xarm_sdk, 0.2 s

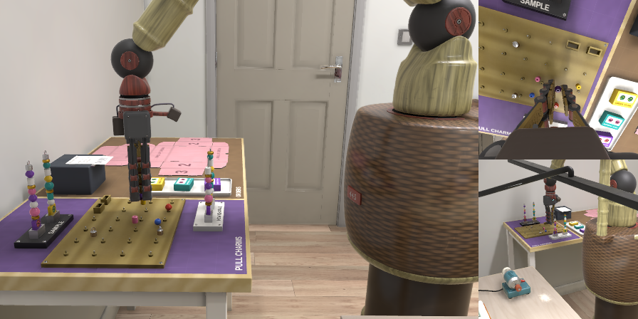R 676 -76 54, 0 0 -100, 7 -100 0, 14. Base. Camera 661 808 368, -22 -94 -27, -97 22 1
arm.set_servo_cartesian([675.9, -75.7, 53.7, 179.9, 0.2, 4.0])
arm.set_gripper_position(89)
base.move(0.0, 0.0, 0.0)

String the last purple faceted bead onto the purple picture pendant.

arm.set_servo_cartesian([652.2, -63.3, 95.9, 180.0, 0.5, 8.3])
arm.set_gripper_position(60)
base.move(0.2, 0.1, 0.0)
